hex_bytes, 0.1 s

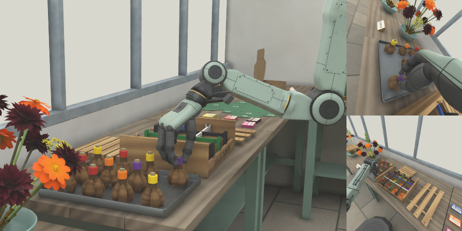R 19 383 1294, 0 100 -1, -86 -1 -51, 18, tips 19 36 149, 31 72 151, 8 72 150, -13 48 80. Base. Camera 467, 0 20 98, 100 -1 0

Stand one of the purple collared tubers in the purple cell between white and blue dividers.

8008007F8800800800DF87FE81680180080080080080E7FB800800800800800800
